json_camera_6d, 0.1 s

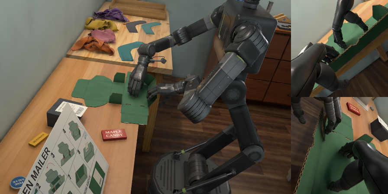R -36 -34 1481, -15 83 54, -31 48 -82, 84, tips 15 -3 124, 21 96 125, 4 96 125, -13 97 122, -27 96 107. L 53 16 1403, -46 71 54, 86 50 8, 54, tips 15 -12 124, 21 -82 125, 4 -82 125, -12 -82 122, -28 -84 110. Base. Camera 1580, 13 -84 -53
{"right": {"position": [-0.036, -0.034, 1.481], "rotation": [0.941, 0.285, -0.186, -0.307, 0.478, -0.823], "gripper": 0.084, "thumb": [0.015, -0.003, 0.124], "index": [0.021, 0.096, 0.125], "middle": [0.004, 0.096, 0.125], "ring": [-0.013, 0.097, 0.122], "little": [-0.027, 0.096, 0.107]}, "left": {"position": [0.053, 0.016, 1.403], "rotation": [0.211, -0.500, 0.840, 0.863, 0.498, 0.080], "gripper": 0.054, "thumb": [0.015, -0.012, 0.124], "index": [0.021, -0.082, 0.125], "middle": [0.004, -0.082, 0.125], "ring": [-0.012, -0.082, 0.122], "little": [-0.028, -0.084, 0.110]}, "base": [0.000, 0.000, 0.000]}

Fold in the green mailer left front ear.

{"right": {"position": [-0.037, -0.029, 1.487], "rotation": [0.941, 0.279, -0.192, -0.314, 0.503, -0.805], "gripper": 0.089, "thumb": [0.015, -0.003, 0.124], "index": [0.021, 0.096, 0.125], "middle": [0.002, 0.106, 0.126], "ring": [-0.012, 0.097, 0.122], "little": [-0.027, 0.098, 0.106]}, "left": {"position": [0.052, 0.017, 1.403], "rotation": [0.212, -0.501, 0.839, 0.864, 0.498, 0.079], "gripper": 0.054, "thumb": [0.015, -0.013, 0.124], "index": [0.021, -0.081, 0.125], "middle": [0.004, -0.081, 0.125], "ring": [-0.012, -0.082, 0.122], "little": [-0.027, -0.084, 0.109]}, "base": [0.000, 0.000, 0.000]}
